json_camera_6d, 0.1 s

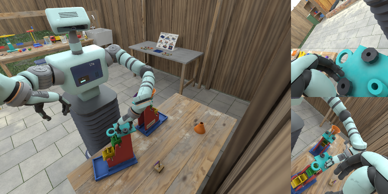R -296 58 453, -6 78 62, 75 -38 54, 34, tips 13 16 104, 20 63 105, 6 62 105. L -107 173 718, 2 81 58, 96 -18 22, 40, tips 13 -13 104, 20 -66 105, 5 -66 105. Base. Camera 867, -3 -81 -59
{"right": {"position": [-0.296, 0.058, 0.453], "rotation": [-0.660, -0.498, 0.563, 0.749, -0.381, 0.542], "gripper": 0.034, "thumb": [0.013, 0.016, 0.104], "index": [0.020, 0.063, 0.105], "middle": [0.006, 0.062, 0.105]}, "left": {"position": [-0.107, 0.173, 0.718], "rotation": [-0.285, -0.555, 0.782, 0.958, -0.180, 0.222], "gripper": 0.040, "thumb": [0.013, -0.013, 0.104], "index": [0.020, -0.066, 0.105], "middle": [0.005, -0.066, 0.105]}, "base": [0.000, 0.000, 0.000]}

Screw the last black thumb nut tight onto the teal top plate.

{"right": {"position": [-0.296, 0.058, 0.454], "rotation": [-0.660, -0.498, 0.563, 0.749, -0.380, 0.542], "gripper": 0.034, "thumb": [0.013, 0.016, 0.104], "index": [0.020, 0.063, 0.105], "middle": [0.006, 0.062, 0.105]}, "left": {"position": [-0.106, 0.174, 0.718], "rotation": [-0.455, -0.512, 0.729, 0.890, -0.280, 0.359], "gripper": 0.041, "thumb": [0.013, -0.012, 0.105], "index": [0.020, -0.066, 0.105], "middle": [0.005, -0.066, 0.105]}, "base": [0.000, 0.000, 0.000]}
